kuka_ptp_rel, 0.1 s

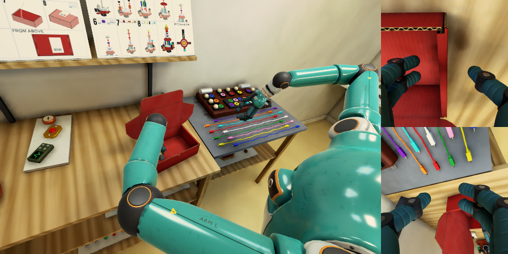R joints 53 109 -41 129 92 -48 -91, 437 -331 195, 41 21 -89, -68 72 -15, 36, tips 0 -27 145, 12 26 147, -12 26 146. L joints 90 40 -72 74 73 -74 -52, 613 94 65, 21 -6 -98, 30 95 1, 62, tips 0 40 145, 12 -39 146, -12 -39 147. Torso joints 445. Base. Camera 237 421 701, 39 -64 -66, -76 -63 15

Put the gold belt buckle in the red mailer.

R: PTP_REL {A1 0.06, A2 0.09, A3 0.05, A4 0.01, A5 0.10, A6 0.00, A7 -0.03}
R: GRIP(35.9)
L: PTP_REL {A1 1.55, A2 1.05, A3 0.34, A4 0.25, A5 1.73, A6 -1.10, A7 -1.09}
L: GRIP(62.2)
